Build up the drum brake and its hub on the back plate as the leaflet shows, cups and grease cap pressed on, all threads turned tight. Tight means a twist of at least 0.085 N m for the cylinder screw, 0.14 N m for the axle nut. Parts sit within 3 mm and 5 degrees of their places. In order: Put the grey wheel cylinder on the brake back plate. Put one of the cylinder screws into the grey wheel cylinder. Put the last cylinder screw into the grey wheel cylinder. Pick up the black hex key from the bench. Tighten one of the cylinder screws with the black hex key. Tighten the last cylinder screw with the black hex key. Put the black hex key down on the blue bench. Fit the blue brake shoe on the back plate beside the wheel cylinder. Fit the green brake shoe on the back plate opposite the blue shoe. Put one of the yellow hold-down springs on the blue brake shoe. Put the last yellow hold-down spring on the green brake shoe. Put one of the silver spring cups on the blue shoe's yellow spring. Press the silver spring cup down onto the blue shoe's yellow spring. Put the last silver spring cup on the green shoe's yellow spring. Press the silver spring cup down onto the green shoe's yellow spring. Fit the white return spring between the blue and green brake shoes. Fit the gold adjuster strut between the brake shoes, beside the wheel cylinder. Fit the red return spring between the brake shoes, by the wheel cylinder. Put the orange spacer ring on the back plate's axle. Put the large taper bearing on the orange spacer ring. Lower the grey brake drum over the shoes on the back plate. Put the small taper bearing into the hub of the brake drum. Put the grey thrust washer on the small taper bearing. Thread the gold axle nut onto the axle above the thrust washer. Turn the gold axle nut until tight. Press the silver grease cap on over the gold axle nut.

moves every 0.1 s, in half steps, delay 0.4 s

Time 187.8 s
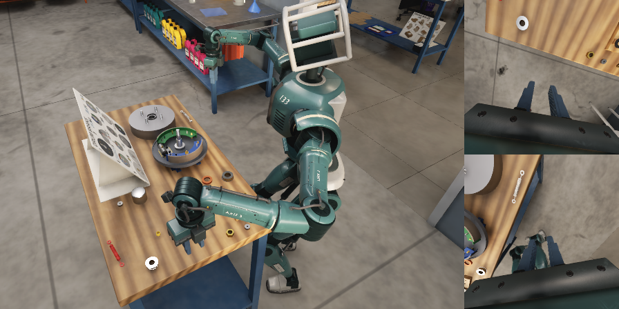C542 R480687592500600499532500595023e539654633 L476690371500600500583500556029e549654369

B512484439
B512484440
B511486448
B508490460
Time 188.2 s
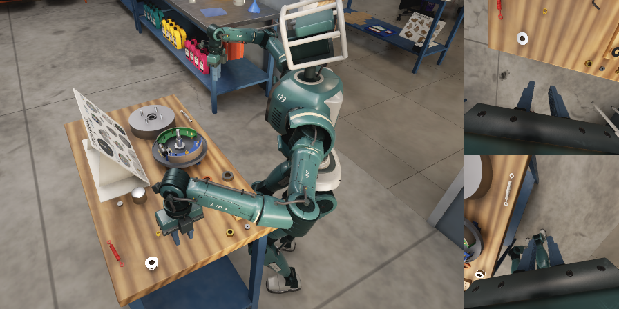C542 R484687602500600500539500592023e544654637 L465690381500600500586500550029e540654373

B504495478
hold
hold
hold
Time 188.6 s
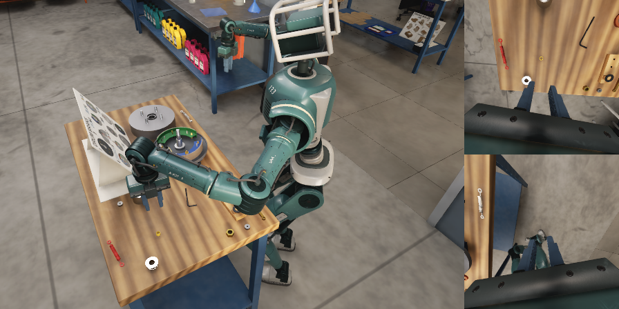C542 R497687623500600499554501584023e563654648 L441690408500600500594500535029e513654388

hold
hold
hold
L500504500
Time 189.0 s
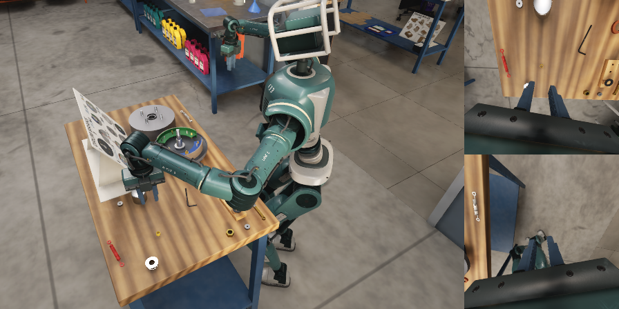C542 R499687625500600499556500583023e567654649 L438690412500600500594500533029e508654392

L500526500
L500554500
L500580500
L498596502
L500604502
